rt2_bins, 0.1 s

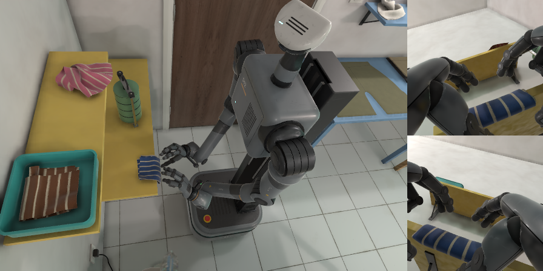R 398 -50 -17, 89 46 1, -1 1 100, 78, tips 17 -1 124, 28 94 125, 6 94 125, -13 40 67. L 398 30 -15, 90 -44 0, 0 0 -100, 79, tips 17 1 123, 28 -94 125, 6 -94 125, -13 -40 67. Base. Camera 456 503 1026, -21 -53 -82, -97 18 14

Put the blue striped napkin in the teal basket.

0 131 128 128 128 128 128 47 128 128 128 128 128 128 128 128 128 128 128 128 131 128 127 128 128 128 46 128 128 128 128 128 128 128 128 128 128 128 128 128 128 128
